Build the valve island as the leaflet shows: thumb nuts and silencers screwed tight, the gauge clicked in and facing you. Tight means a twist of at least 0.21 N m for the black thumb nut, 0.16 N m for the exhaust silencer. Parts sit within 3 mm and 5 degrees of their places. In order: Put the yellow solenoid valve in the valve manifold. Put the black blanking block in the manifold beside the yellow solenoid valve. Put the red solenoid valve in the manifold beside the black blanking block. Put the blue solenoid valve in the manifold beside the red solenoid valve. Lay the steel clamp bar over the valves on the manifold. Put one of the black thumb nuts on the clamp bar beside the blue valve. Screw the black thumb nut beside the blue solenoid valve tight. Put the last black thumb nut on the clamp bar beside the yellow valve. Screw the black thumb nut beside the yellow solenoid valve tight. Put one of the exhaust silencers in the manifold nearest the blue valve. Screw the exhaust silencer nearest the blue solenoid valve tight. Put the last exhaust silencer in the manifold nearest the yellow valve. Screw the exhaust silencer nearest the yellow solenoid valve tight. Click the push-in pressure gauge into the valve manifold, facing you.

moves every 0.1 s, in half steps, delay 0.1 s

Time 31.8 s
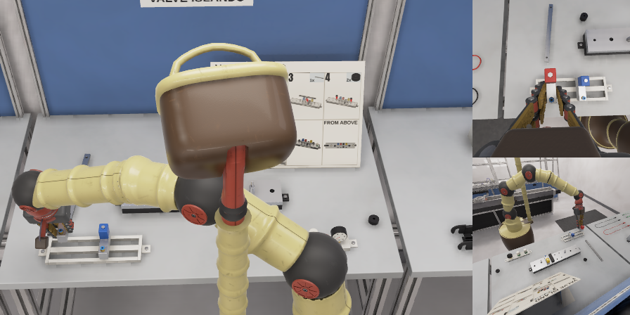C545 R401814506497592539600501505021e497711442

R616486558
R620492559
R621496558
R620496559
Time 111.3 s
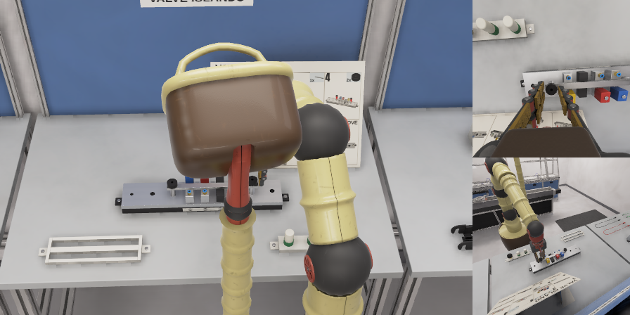C545 R513820550500600499400500498030e537699462

hold
hold
hold
hold
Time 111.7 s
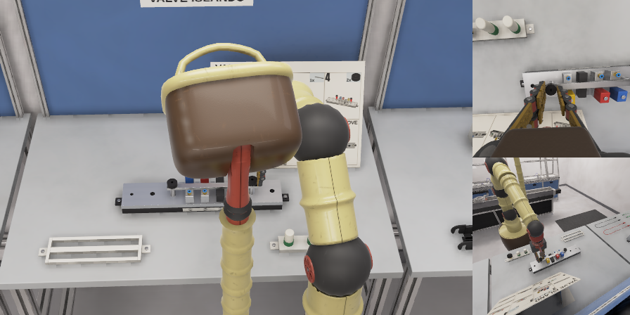C545 R513820550500600500400500498025e537699462

R504496498500548500500
R504498498500596500500
R504498498500618500500
R504498498500620500500
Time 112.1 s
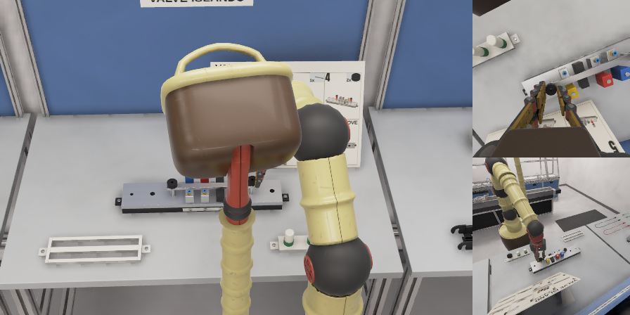C545 R513820550500600500413500549025e537699462

R503498497500622500500
R503498497500622500500
R503498497500620500500
R503498497500620500500
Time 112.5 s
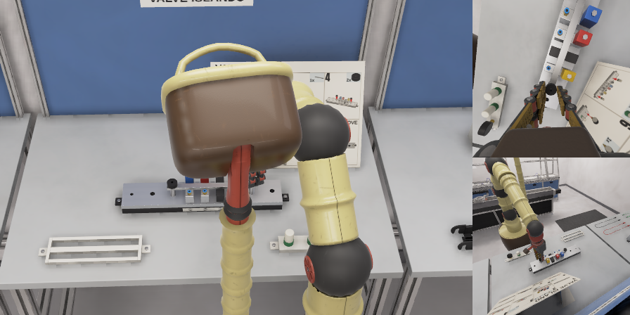C545 R513820550500600500481500598025e537699462

R501498498499620502500
R501496498499622502500
R501496498499622502500
R501498498499620502500
